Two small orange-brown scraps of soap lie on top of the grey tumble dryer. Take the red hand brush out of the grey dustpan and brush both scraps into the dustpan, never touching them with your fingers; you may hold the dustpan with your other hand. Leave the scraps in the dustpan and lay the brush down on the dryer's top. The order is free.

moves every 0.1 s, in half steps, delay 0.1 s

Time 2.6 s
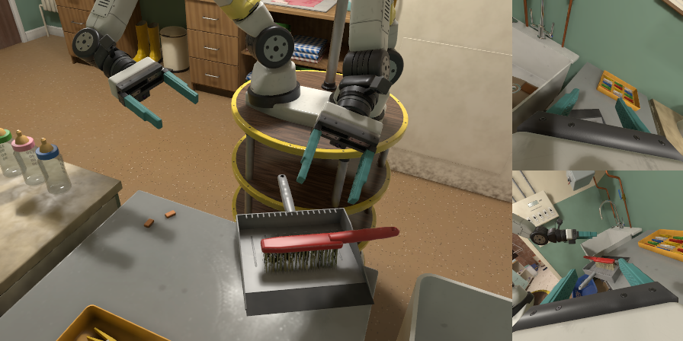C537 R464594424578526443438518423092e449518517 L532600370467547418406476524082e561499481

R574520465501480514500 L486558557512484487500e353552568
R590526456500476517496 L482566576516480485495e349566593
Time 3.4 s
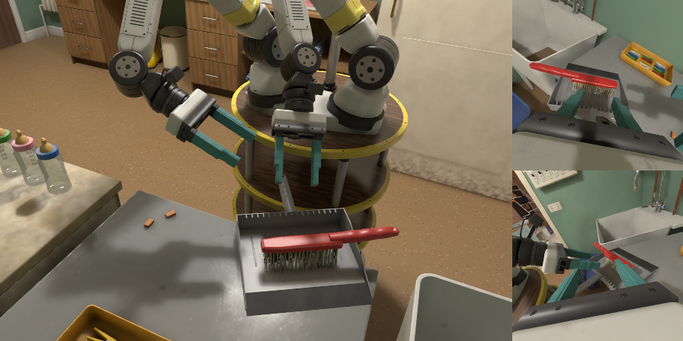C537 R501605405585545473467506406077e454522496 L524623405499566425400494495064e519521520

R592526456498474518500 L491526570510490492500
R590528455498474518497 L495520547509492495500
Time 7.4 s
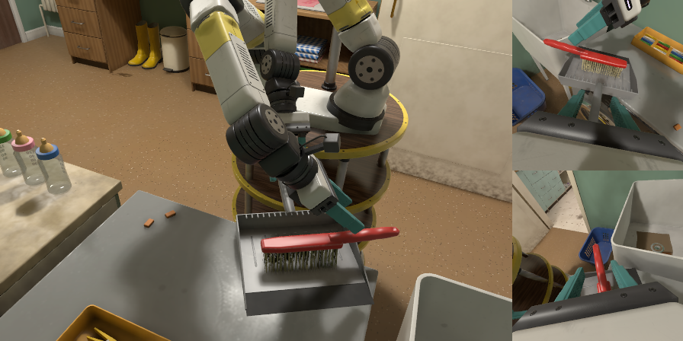C537 R550624381570571510513500401059e479544453 L522632417509570430401500487058e524516522

Le536466432
L503500501e536470432
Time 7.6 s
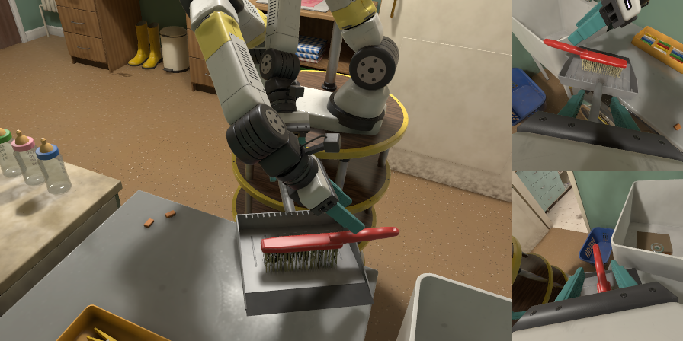C537 R550624381570571509513500401059e479544453 L522631417509571430401500487058e529512515

Le534476433
Le531480436
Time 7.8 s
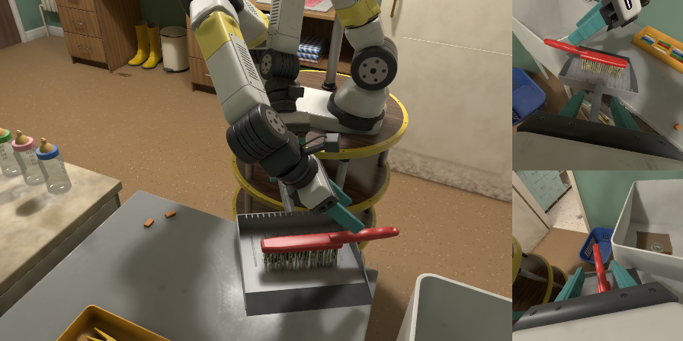C537 R550624381570571509513500401059e479544453 L522632417509571430401500487058e533508508

Le531484441
Le527488442
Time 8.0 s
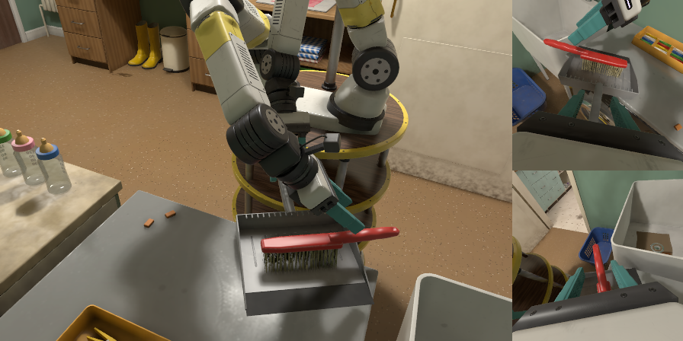C537 R550624381570571509513500401059e479544454 L522632417509571430401500487058e537506501

Le526492445
Le525494448
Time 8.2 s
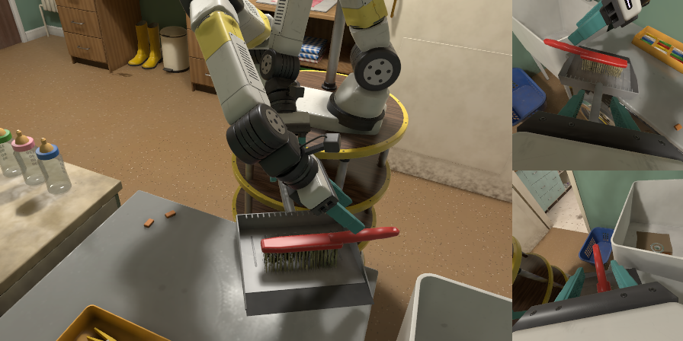C537 R550624381570571509513500401059e479544454 L522632417509571430401500487058e540504495

Le524496450
Le522500451
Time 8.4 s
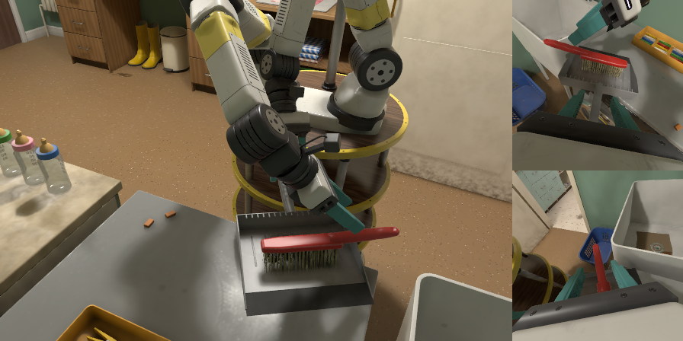C537 R550624381570571509513500401059e479544454 L522632417509571430401500487058e544503489

Le521500453
Le521502453
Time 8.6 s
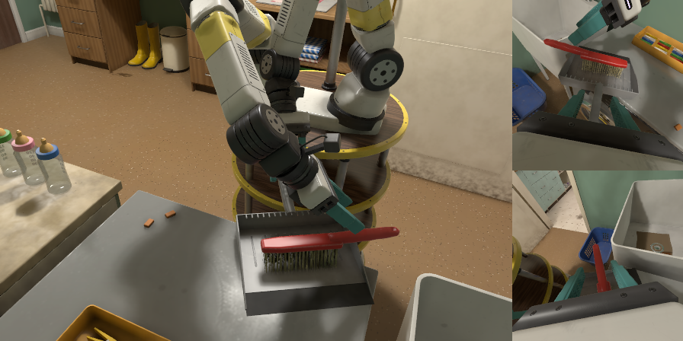C537 R551624381570571509513500401059e479544454 L522631417509571430401500487058e546503484

Le519504454
Le519506456
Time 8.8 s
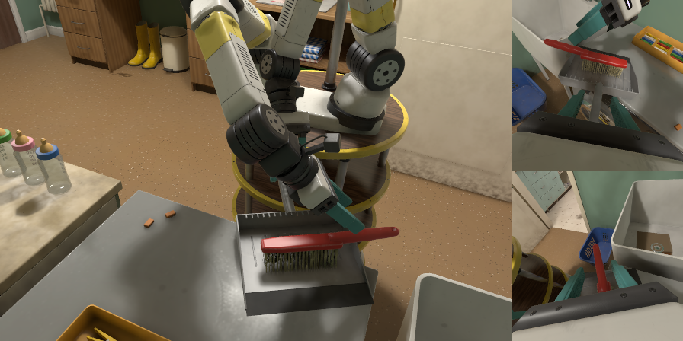C537 R551624381570571509513500401059e479544454 L522631417509571430401500487058e549503479

Le519506456
Le519508456
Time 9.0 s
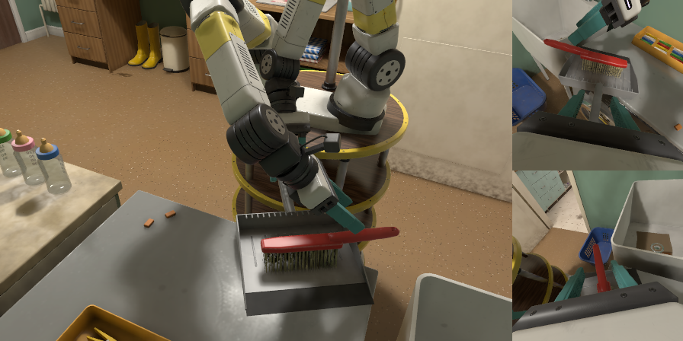C537 R551624381570571509513500401059e479544454 L522631417509571430401500487058e551503475

Le519510454
Le519512454
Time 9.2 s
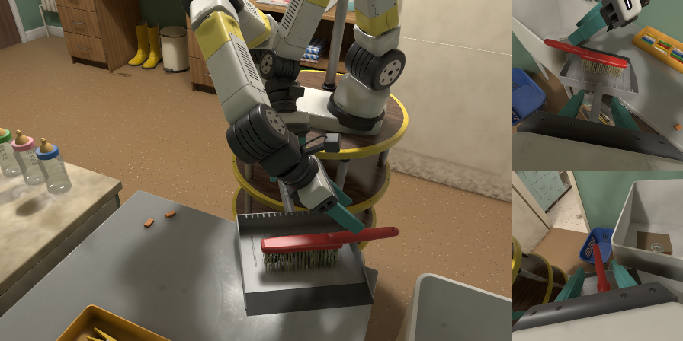C537 R551624381570571509513500401059e479544454 L522631417509571430401500487058e554504470

Le519514454
L499500503e519516454
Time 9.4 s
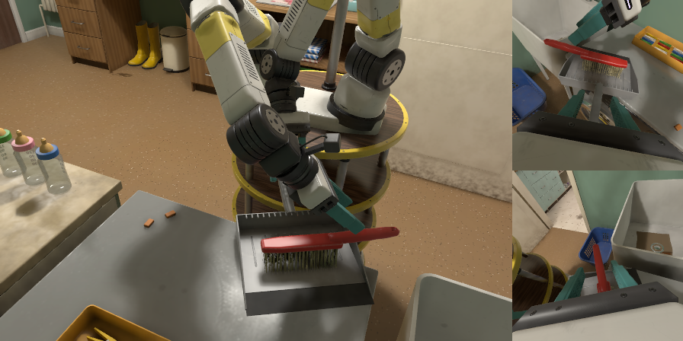C537 R551624381570571509513500401059e479544454 L522631417509571430401500487058e556505466

Le520518452
L501500502e521520449
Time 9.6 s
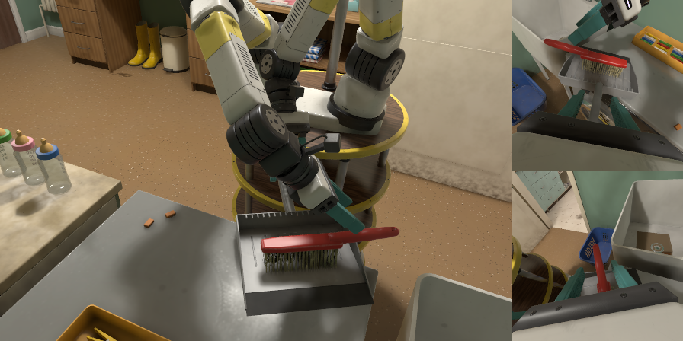C537 R551624381570571509513500401059e479544454 L522631417509571430401500487058e558506461

Le521522449
Le522526446
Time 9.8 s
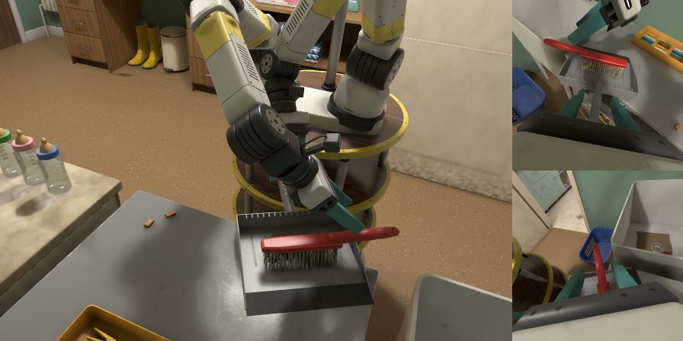C537 R551624381570571509513500401059e479544454 L522631417509571430401500487058e561508456

Le523530444
R508506503500500500491 L501506497500500500492e516536442
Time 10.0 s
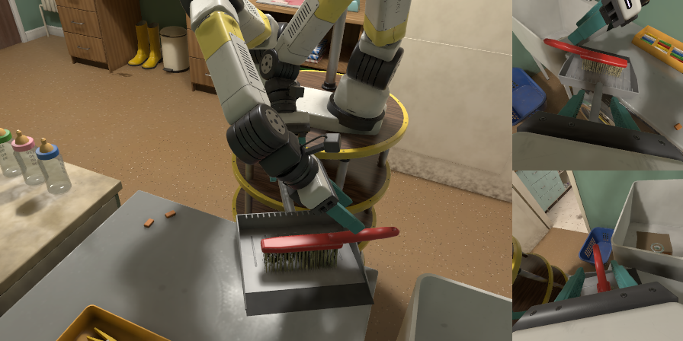C537 R551624381570571509513500401059e479544454 L522631417509571430401500487058e564511450

R524528506 L502532484e498546441
R538548509 L504552473498498501500e485550444
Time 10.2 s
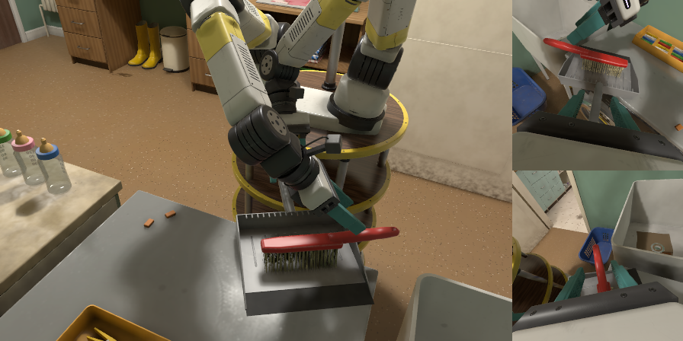C537 R552625381570571509513500401059e479544453 L522633416509571430401500487058e566515444

R540552510 L507552467e483548451
R535546508 L506544470
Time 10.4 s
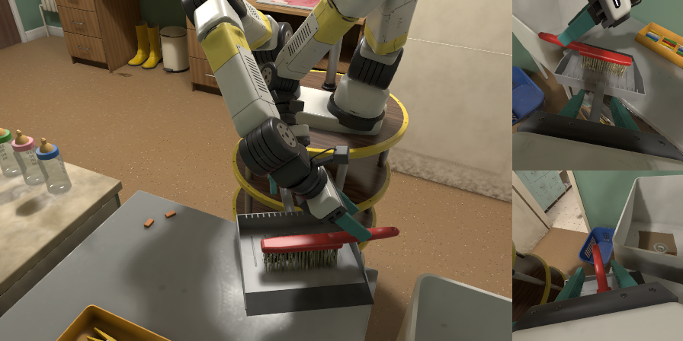C537 R556631382570570510513500401054e480547451 L523639412510571430401500486050e564520438

R529536508 L504534477
R524526506 L504524481
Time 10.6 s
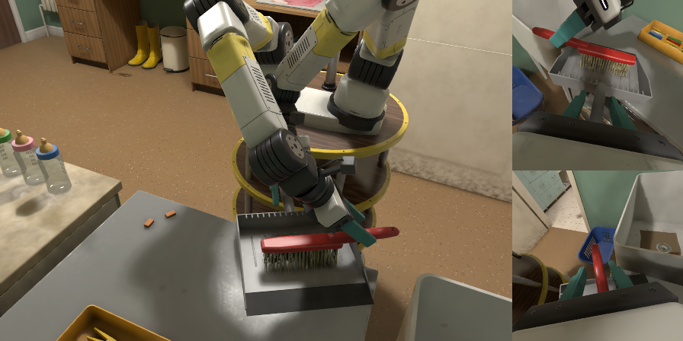C537 R560636382570571510513500401050e482549450 L524644409510570430401500486050e563525434

R514516503 L503514490
R507508502 L500506496
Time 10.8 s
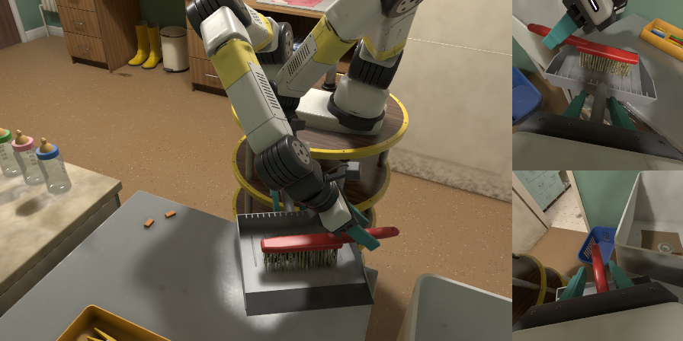C537 R562639383570571510513500401050e483550449 L524647407510570430401500486050e562527431

R503502503 L500502500
hold
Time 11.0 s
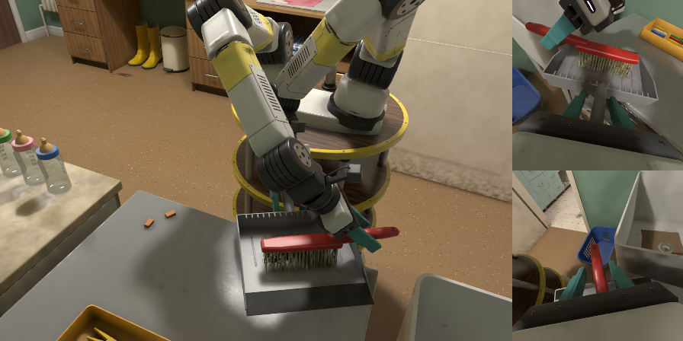C537 R563640383570571510513500401050e483551448 L524647407510570430401500486050e562528431

hold
R499498503500500500460 L501498502500500500460
R499498503500500500460 L501498502500500500460
R501498502498500501460 L501498502500500500460
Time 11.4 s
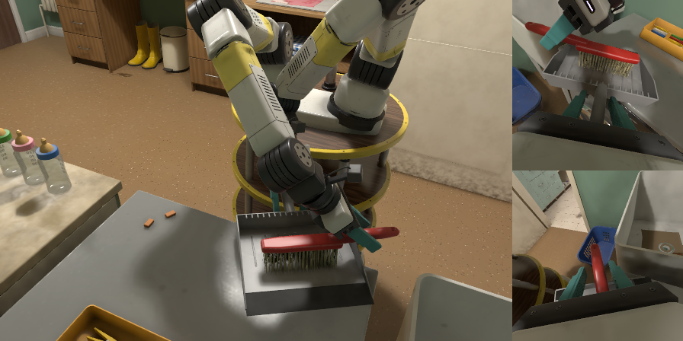C537 R563640383570571510513500401050e483551448 L524647407510570430401500486050e562528431

R501498502
R501498502500500500500
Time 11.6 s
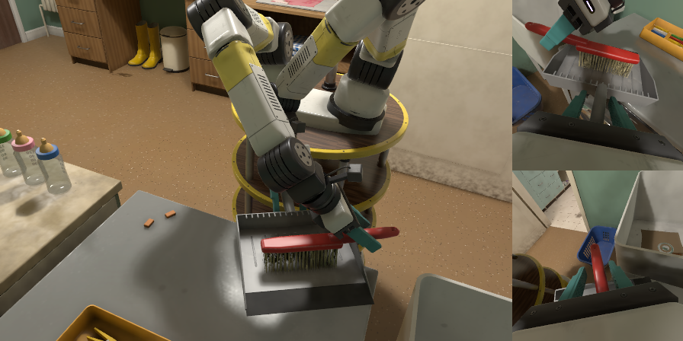C537 R563640383570571509513500401045e483551448 L524647407510571430401500486047e562528431

R499498503500500500466 L499500503500500500464
hold
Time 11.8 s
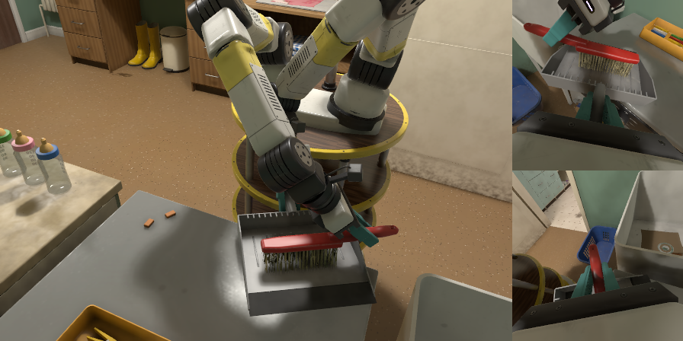C537 R563640383570571509513500401022e483551448 L524647407510571430401500486022e562528431

hold
L501500502
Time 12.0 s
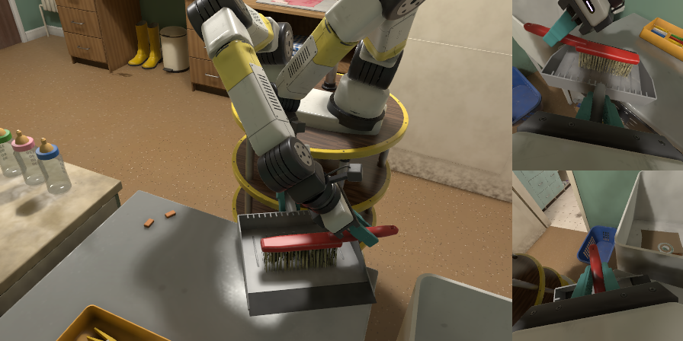C537 R563640383570571509513500401022e483551448 L524647407510571430401500486022e562528431

hold
hold
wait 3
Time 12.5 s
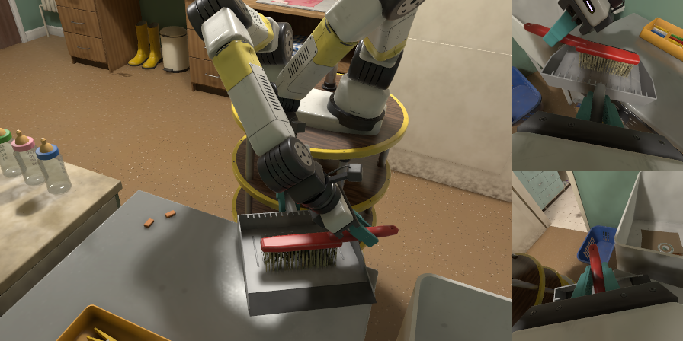C537 R563640383570571509513500401022e483551448 L524647407510571430401500486022e562528431

hold
R499498503
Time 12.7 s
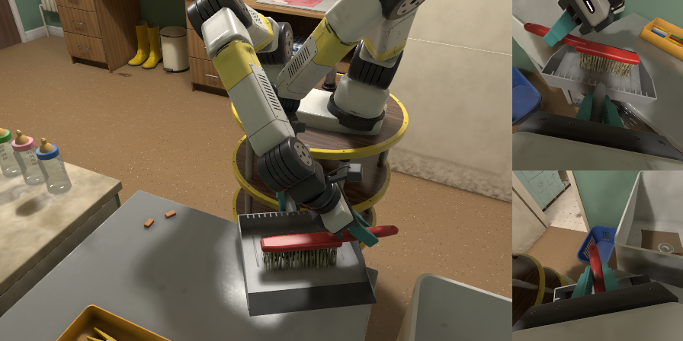C537 R563640383570571509513500401022e483551448 L524647407510571430401500486022e562528431

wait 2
R496488501500502500500
R491476499500506500500
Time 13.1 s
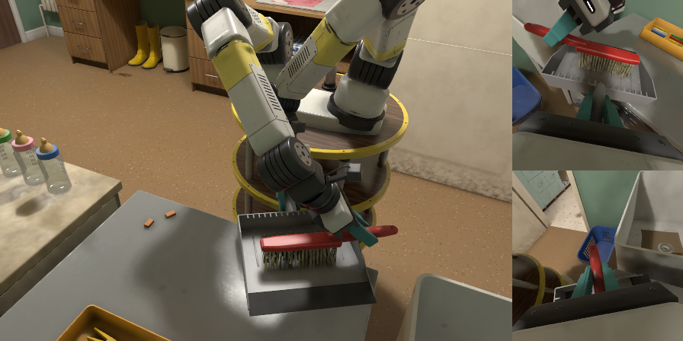C537 R563640383570571509513500401022e483551448 L524647407510570430401500486022e562528431

R478458493500512500500
R466440490501518502500 L501498502
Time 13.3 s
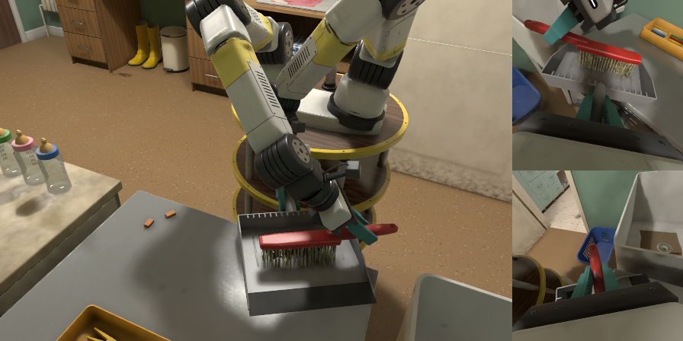C537 R562637383571570508511500401022e482549449 L524647407510570430401500486022e562528431

R453424484499524503500 L498496501500502500500
R446420482499530503500 L496490500498506501500
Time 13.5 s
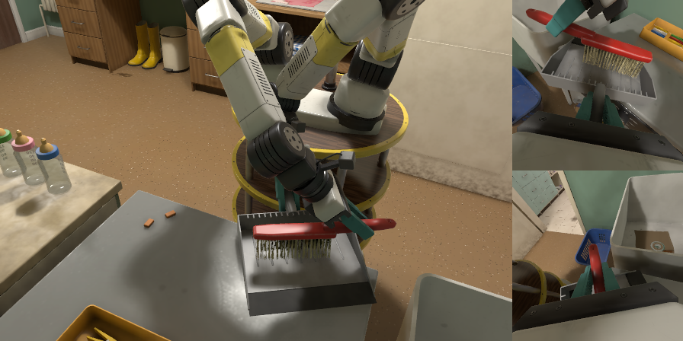C537 R558631381571570503504500400022e480544453 L524647407510571430401500486022e562528431

R438430479501532502500 L490484495496512500500
R434448478501534502500 L486480491491520499500
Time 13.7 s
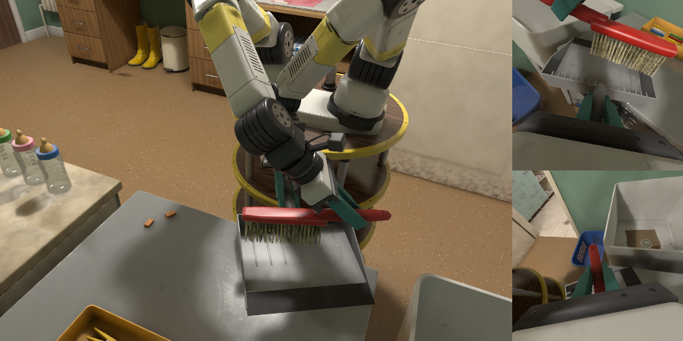C537 R552622379571571495492500400022e478537459 L523647406508571430401500488022e563527431

R429470478500534500500 L482482488487526501500
R424484480499536503500e471482535 L479484485487530501500
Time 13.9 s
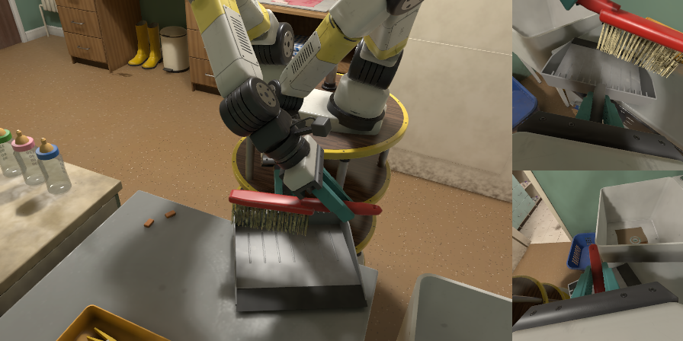C537 R545617376569571486479500402022e476532464 L522645405503569428400500496022e564526432

R419494480499538503500e472484532 L479486478489534500500
R417496481501538502500e479484529 L481488473492536501500
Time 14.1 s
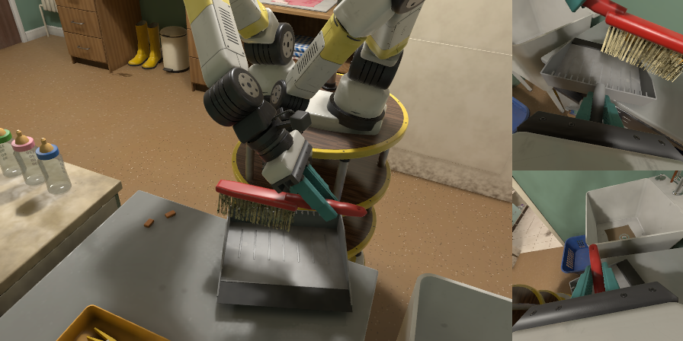C537 R536615374567571476466500406022e472530468 L519643403494566425400500508022e566525432

R414498482501536502500e485486527 L490494469494534502500
R410498483501536502500e487486527 L500496466496534501500
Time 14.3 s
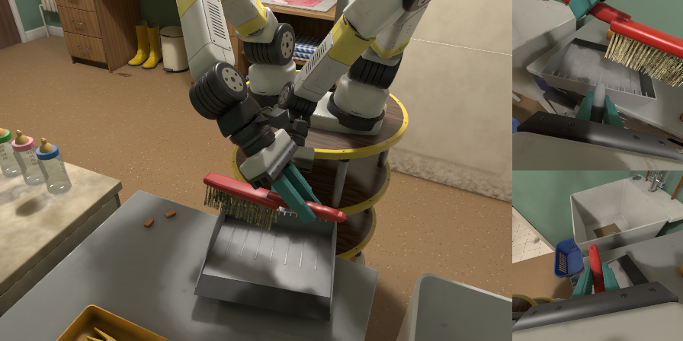C537 R527615371562571467453500412022e469528472 L517642400483564425403500523022e571524432

R409498486501536502500e488486524 L509496469496536501500
R408496489501538502500e490486523 L518496474498536501500
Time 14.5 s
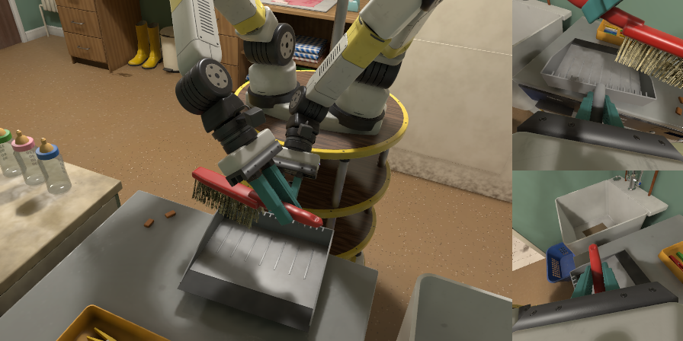C537 R517615369557571458441500419022e468526476 L516642397472564428407500536022e578523432

R404498490501538502500e492488523 L526496484498534501500
R401498493501536502500e493490520 L529496491496534501500
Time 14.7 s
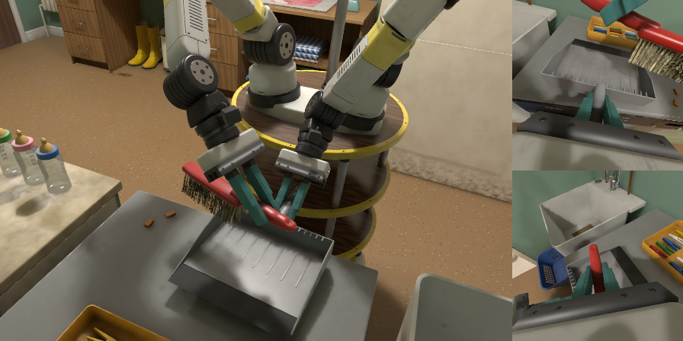C537 R507615368550571450430500429022e466524479 L518642394462564433413500549022e587522433

R398498497501536502500e494492517 L531496503496534501500
R396498497501538502500e498490516 L531496514498536501500
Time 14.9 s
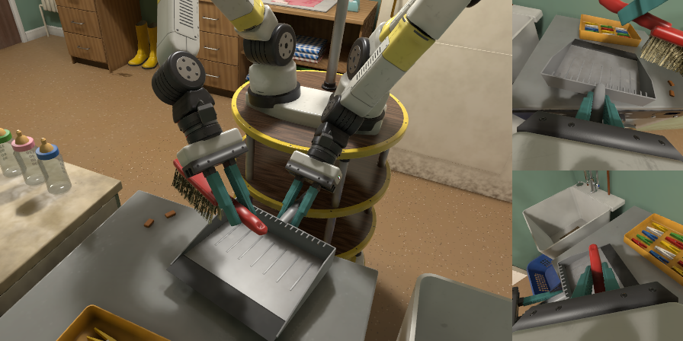C537 R496615366543571444420500439022e465523482 L521642393453563439421500561022e596522434

R395498500501538502500e499492513 L525496525499536503500
R396500504501538502500e500494511 L520496529499534503500
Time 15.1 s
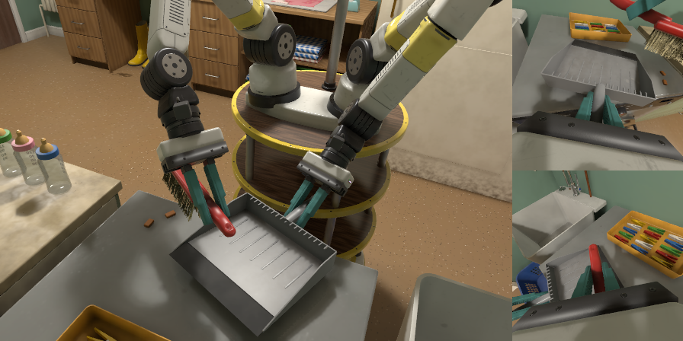C537 R484615366534571438413500452022e464522484 L524642394444564446431500572022e605522436

R395502506501536502500e498496507 L510496526499534503500
R395508511501536502500e499500503 L503496518499536503500
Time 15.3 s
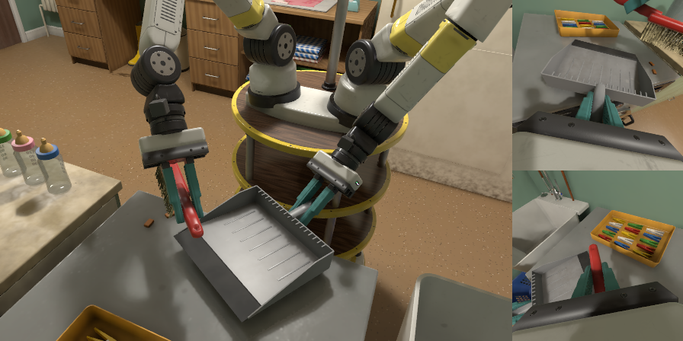C537 R472615366525571434406500465022e463521486 L527642397437563455441500581022e613524438

R399522511501534502500e492508497 L496498506499536503500
R404538513501532502500e484518491 L491498493499536503500
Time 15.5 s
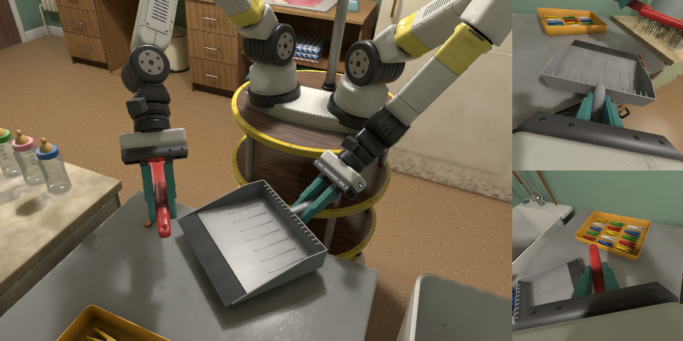C537 R460616367515571431402500478022e462521488 L527642400431564465454500589022e622527439

R408552516500532500500e476526488 L484498481499534503500
R417558517500530500500 L483496472498534501500
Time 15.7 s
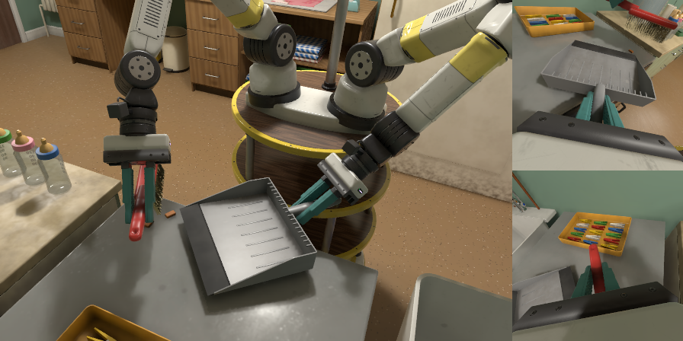C537 R450620368507571430400499490022e460522488 L526643399427564476468499595022e632535438

R429556517503524501500 L480498471497534499500
R443544513503520501500 L477500473499532496500
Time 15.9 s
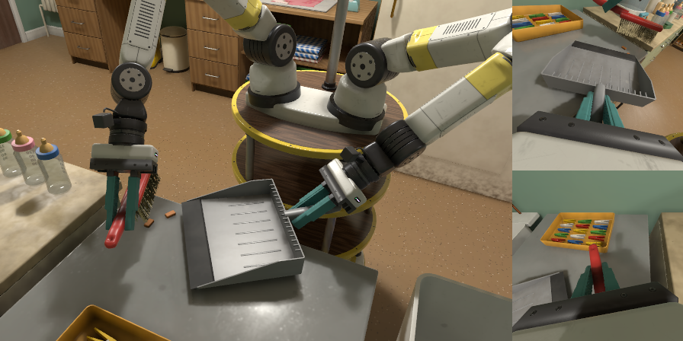C537 R440627369499570429400500502022e456526487 L524643396425565486481500598022e643551435

R461528511500514500500 L474506476499528496500
R479516508500508500500 L475508480500526494500
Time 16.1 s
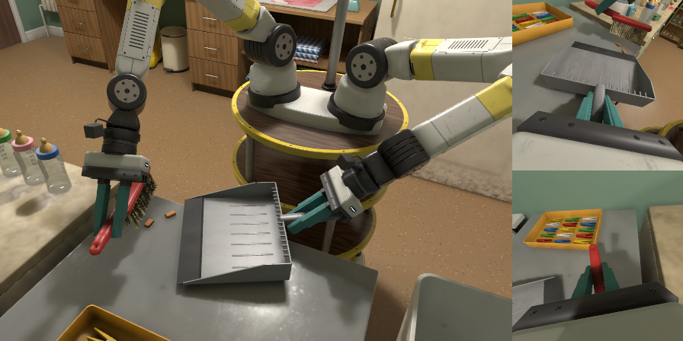C537 R433632370493571430400499509022e453529486 L522643393426567496495500600022e646564431

R490506508 L482510486500520494500
R500500504504500499500 L487510490499514496500
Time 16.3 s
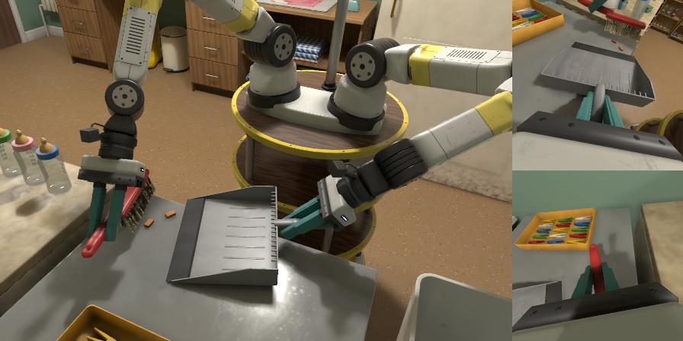C537 R431634371490570429401499513022e451531486 L519645390428569504505500600022e643571426

L494512496
L498508501
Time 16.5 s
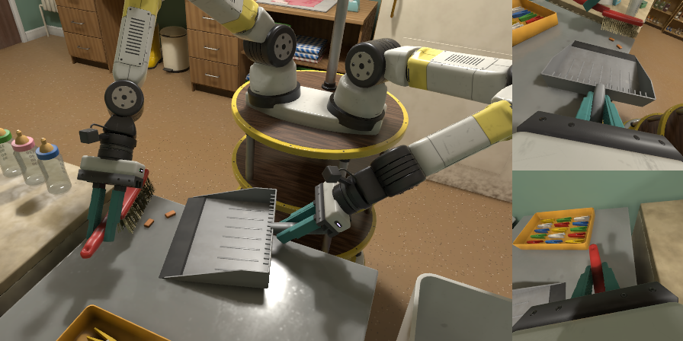C537 R430635371491571430401500513022e452530486 L517646389428569508511500599022e641574424

hold
L501500502
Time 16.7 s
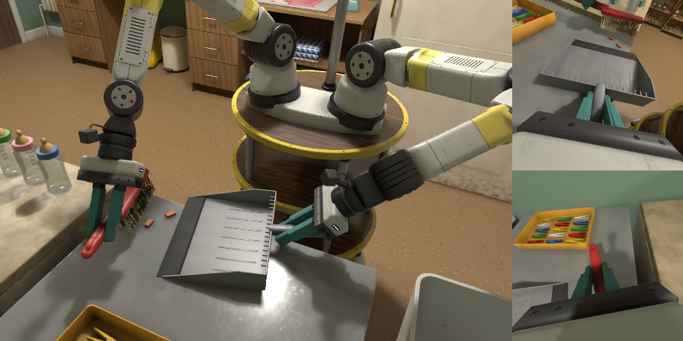C537 R431634371491571430401500513022e452530485 L517647389428569508512500599022e640575423

L501500502499502498500
hold
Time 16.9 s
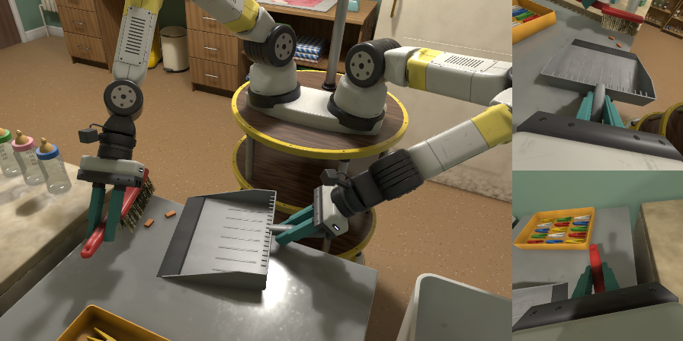C537 R430634371491571430401500513022e452530486 L517647389428569508511500599022e640575423

hold
hold
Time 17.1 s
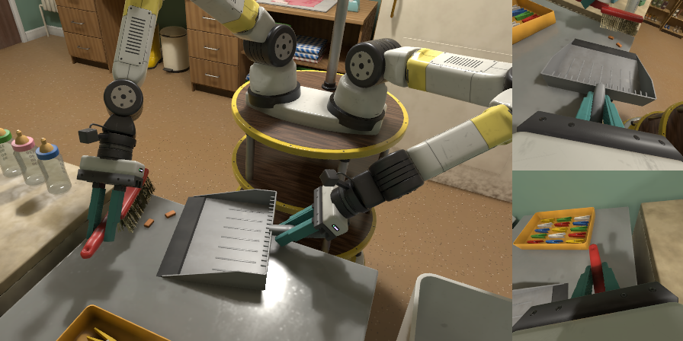C537 R431634371491571430401500513022e452530486 L517647389429570508512500599022e640575423

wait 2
R502500506
hold
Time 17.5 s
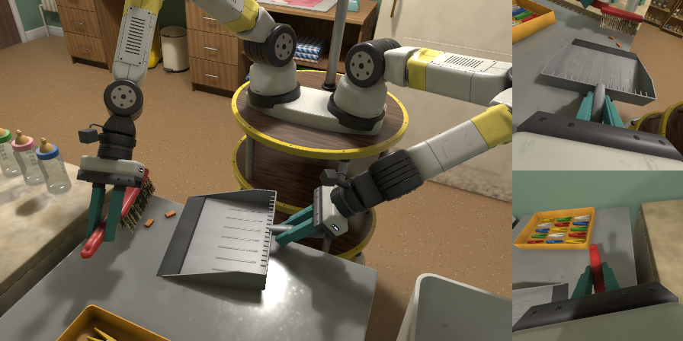C537 R431634371491571430401500513022e452530485 L517647389429570508512501599022e640575423

hold
hold
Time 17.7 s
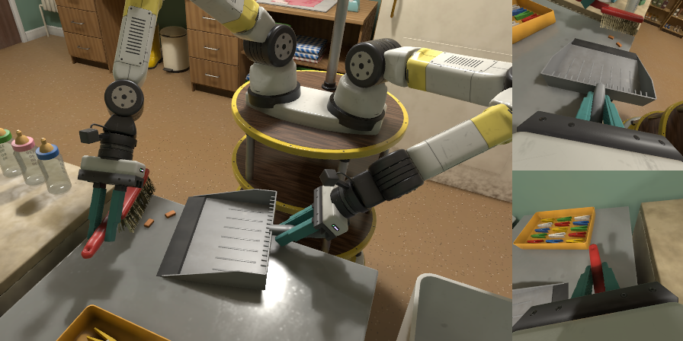C537 R431635371491571430401500513022e452530486 L517647389429570508512500599022e640575423

R499506503
R501516504
R510522503
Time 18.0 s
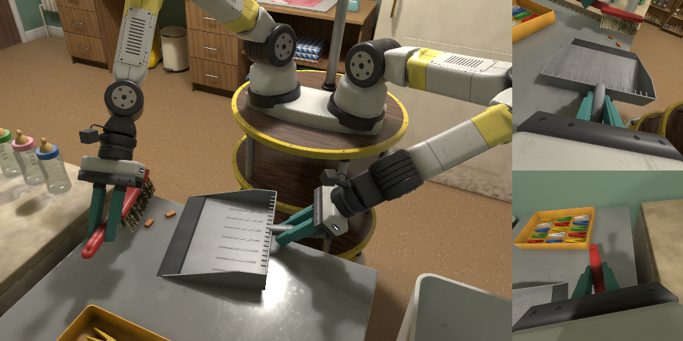C537 R431635371491571430401500513022e452531485 L517647389429570508512500599022e640575423

R522524500
R540516497
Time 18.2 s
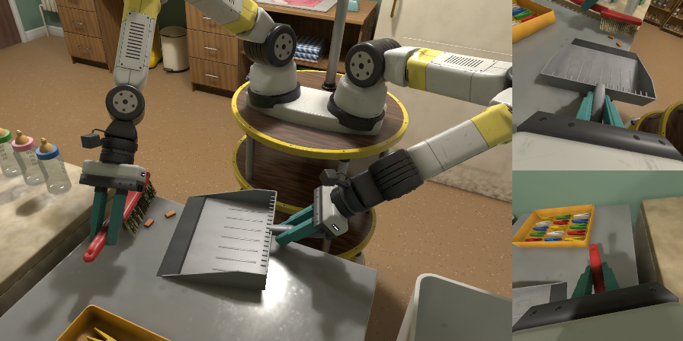C537 R431638371491571430401500513022e450532485 L517647389429570508512500599022e640575423

R557510497
R567502496
